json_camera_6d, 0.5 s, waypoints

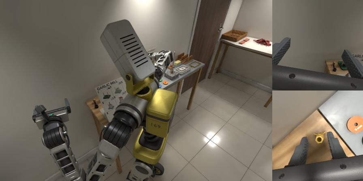R 8 -180 1458, -3 52 85, 98 -15 13, 40. L -389 66 668, -46 -49 74, 89 -25 39, 110. Base. Camera 898, -3 -78 -63
{"right": {"position": [0.008, -0.180, 1.458], "rotation": [-0.193, -0.843, 0.503, 0.981, -0.147, 0.129], "gripper": 0.040}, "left": {"position": [-0.389, 0.066, 0.668], "rotation": [0.008, -0.835, -0.550, 0.886, -0.249, 0.392], "gripper": 0.110}, "base": [0.000, 0.000, 0.000]}

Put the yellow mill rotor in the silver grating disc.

{"right": {"position": [0.011, -0.131, 1.495], "rotation": [-0.191, -0.842, 0.504, 0.981, -0.144, 0.130], "gripper": 0.040}, "left": {"position": [-0.389, 0.066, 0.668], "rotation": [0.009, -0.835, -0.550, 0.886, -0.249, 0.392], "gripper": 0.110}, "base": [0.000, 0.000, 0.000]}
